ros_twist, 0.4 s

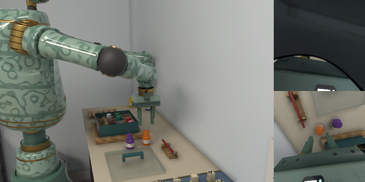R 477 -189 904, 0 0 -100, -100 0 0, 43. L 623 273 908, 5 0 -100, 0 -100 0, 42. Base. Camera 181 -1192 1299, 24 94 -24, 97 -25 -2

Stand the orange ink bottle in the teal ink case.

right_twist: {linear: {x: 0.000, y: 0.001, z: -0.086}, angular: {x: 0.00, y: 0.00, z: 0.00}}
right_gripper: {position: 0.043}
left_twist: {linear: {x: 0.000, y: 0.000, z: 0.000}, angular: {x: 0.00, y: 0.00, z: 0.00}}
left_gripper: {position: 0.042}
cmd_vel: {linear: {x: 0.000, y: 0.000}, angular: {z: 0.000}}
